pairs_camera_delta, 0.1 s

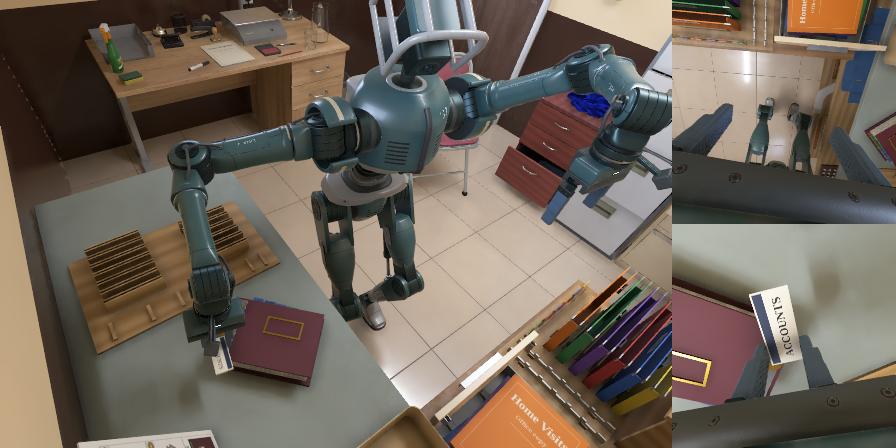R -255 257 808, -15 72 68, -90 19 -40, 35. L 453 -30 723, -8 68 73, -89 28 -36, 110. Base. Camera 889, 8 -68 -73

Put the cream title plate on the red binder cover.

R: position x=+45 y=-20 z=+9 rotation rx=+1.7 ry=-10.5 rz=-11.3 grip=-35 | L: position x=+0 y=+0 z=+0 | base forward=+0 left=+0 turn_left=+0.0
